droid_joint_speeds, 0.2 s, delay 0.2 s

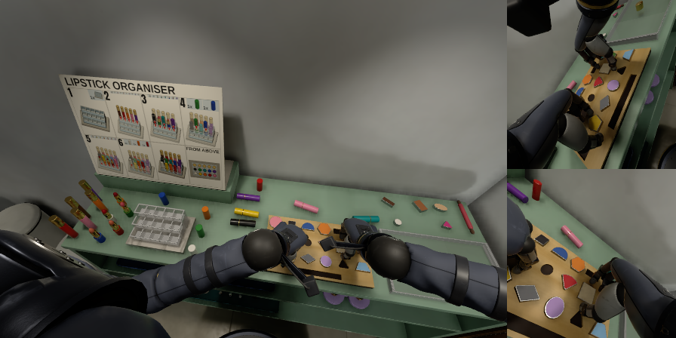R joints 67 39 -104 116 22 -64 84, 460 -83 30, -1 1 -100, 97 25 0, 25, tips 15 19 125, 15 74 125, 7 44 71, -10 40 61, -22 41 56. L joints 4 19 -46 126 -2 -82 32, 374 39 30, -1 0 -100, -94 33 1, 24, tips 15 -20 124, 15 -74 125, 6 -44 74, -10 -40 66, -22 -39 59. Torso joints 753. Base. Camera 121 32 642, 60 27 -75, 41 -91 0

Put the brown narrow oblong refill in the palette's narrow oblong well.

[0.10, 0.03, 0.13, -0.10, 0.22, -0.08, -0.03, 0.86, 0.000, 0.023, -0.003, 0.000, -0.022, -0.005, 0.003, -0.001, -0.019, 0.000, 0.002, -0.017, 0.005, 0.003, -0.015, 0.00, 0.00, 0.00, 0.00, 0.00, 0.00, 0.00, 0.75, 0.000, 0.000, 0.000, -0.002, -0.006, 0.001, 0.000, 0.000, 0.000, 0.000, 0.000, 0.000, 0.000, 0.000, 0.000, 0.000, 0.000, 0.000, 0.00]
